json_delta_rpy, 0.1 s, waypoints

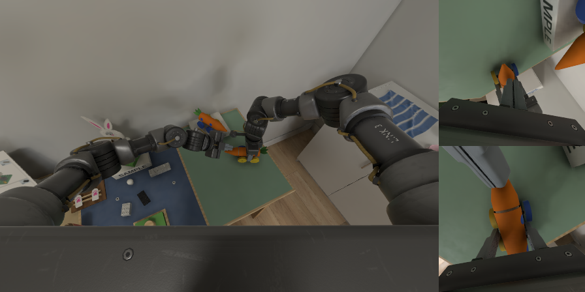R 526 -142 38, 0 0 -100, 100 -2 0, 53. L 533 -48 82, 25 -70 -67, 83 -21 52, 1. Base. Head 0 58. Camera 118 0 770, 52 0 -85, 0 -100 0

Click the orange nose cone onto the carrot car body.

{"right": {"position": {"x": 0.1, "y": -0.1, "z": -0.6}}, "left": {"position": {"x": 1.0, "y": 11.0, "z": -4.1}, "rotation": {"roll": 16.7, "pitch": -18.8, "yaw": -9.1}, "grip": 0.00}, "base": {"forward": 0.1, "left": 0.0, "turn_left": -0.1}, "head": {"pan": -0.9, "tilt": 0.2}}
